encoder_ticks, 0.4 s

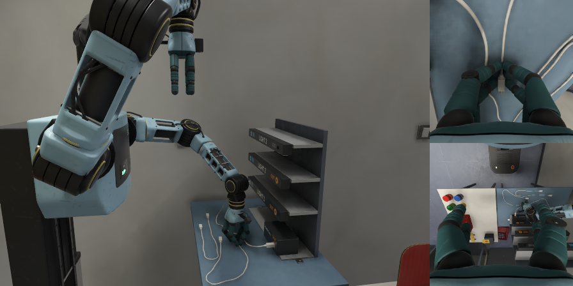R joints 150 22 -90 89 148 -110 -13, 282 -47 575, 0 0 -100, 0 100 0, 112, tips 19 -66 131, 19 66 131, -19 66 131, -19 -66 131. L joints 85 34 -120 87 87 -56 72, 480 173 16, 0 -2 -100, -96 -29 0, 0, tips 19 8 132, 19 -6 132, -19 -14 131, -19 14 131. Torso joints 802. Base. Camera 264 -735 564, 14 97 -18, 99 -14 0
3755,2303,1020,3056,3727,794,1903,112,19,-66,131,19,66,131,-19,66,131,-19,-66,131,3011,2436,686,3039,3036,1409,2869,0,19,8,132,19,-6,132,-19,-14,131,-19,14,131,802,0,0,2048

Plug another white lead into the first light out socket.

3754,2302,1019,3055,3727,793,1902,112,19,-66,131,19,66,131,-19,66,131,-19,-66,131,3009,2435,686,3037,3037,1410,2867,0,19,-12,122,19,22,116,-19,11,118,-19,-12,118,802,0,0,2048
